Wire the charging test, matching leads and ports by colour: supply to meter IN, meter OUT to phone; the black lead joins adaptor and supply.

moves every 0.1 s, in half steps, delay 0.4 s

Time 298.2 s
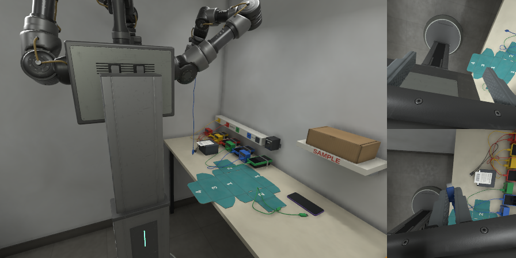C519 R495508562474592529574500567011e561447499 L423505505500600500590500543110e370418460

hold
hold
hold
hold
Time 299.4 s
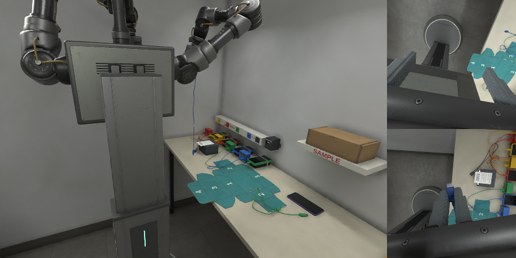C519 R495508562474592529574500567011e561447499 L423505505500600500590500543110e370418460

R542610505489532493500
R550630504485538490500
R554634502483540490500
R552636502483540492500
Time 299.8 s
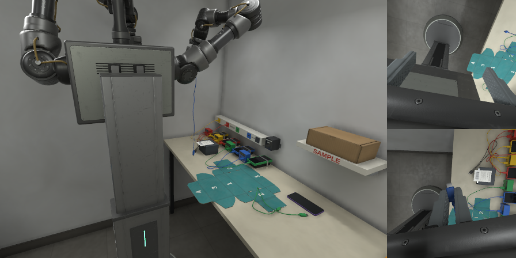C519 R496512562476593528577500564011e561448500 L423505504500600500590500543110e370418460

R552636500483540492500
R550634500483540494500
R550634500483540494500
R548636499482542496500
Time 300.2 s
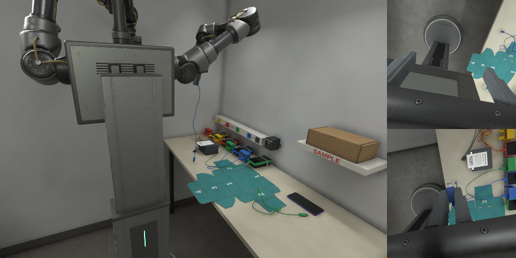C519 R505535563488596523590501544011e563454511 L423505505500600500590500543110e370418460

R551636498482542498500
R553632498486542500500
R559630496492542501500
R569622496502544498500e516560500
